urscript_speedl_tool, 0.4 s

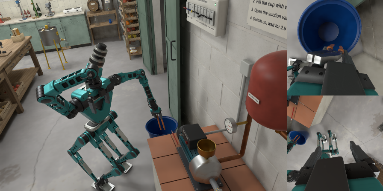R -297 629 938, 0 100 0, -56 0 -83, 94. L 18 1312 1665, 23 97 8, 89 -18 -42, 51. Camera 1744, -5 53 85, 99 10 0

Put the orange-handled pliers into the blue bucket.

speedl(in_tool([0.000, 0.000, 0.000, 0.00, 0.00, 0.00]), a=5) # right
rq_move(0) # right
speedl(in_tool([-0.045, -0.072, 0.221, 0.08, 0.33, 0.41]), a=5) # left
rq_move(139) # left
